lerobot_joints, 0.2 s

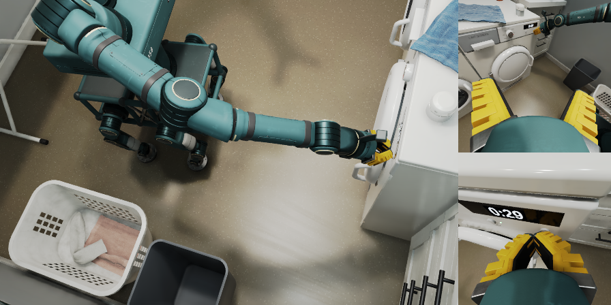R joints 32 88 46 44 114 -13 -12, 840 -271 691, 76 20 -61, 25 -97 0, 0. L joints 20 28 -11 132 89 51 12, 470 208 869, 53 -71 -45, -80 -60 1, 87. Torso joints 20. Camera 711 -706 1703, -24 33 -91, 96 22 -17
{"right_j1.pos": 32.2, "right_j2.pos": 88.1, "right_j3.pos": 45.7, "right_j4.pos": 43.8, "right_j5.pos": 114.5, "right_j6.pos": -13.2, "right_j7.pos": -11.9, "right_grip.pos": 0, "left_j1.pos": 20.1, "left_j2.pos": 28.2, "left_j3.pos": -11.3, "left_j4.pos": 132.0, "left_j5.pos": 88.7, "left_j6.pos": 50.6, "left_j7.pos": 12.2, "left_grip.pos": 100, "t1.pos": 20.1}

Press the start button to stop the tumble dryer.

{"right_j1.pos": 32.4, "right_j2.pos": 87.4, "right_j3.pos": 44.7, "right_j4.pos": 44.9, "right_j5.pos": 114.2, "right_j6.pos": -12.6, "right_j7.pos": -10.7, "right_grip.pos": 0, "left_j1.pos": 20.0, "left_j2.pos": 28.3, "left_j3.pos": -11.3, "left_j4.pos": 131.9, "left_j5.pos": 88.8, "left_j6.pos": 50.5, "left_j7.pos": 12.3, "left_grip.pos": 100, "t1.pos": 20.0}
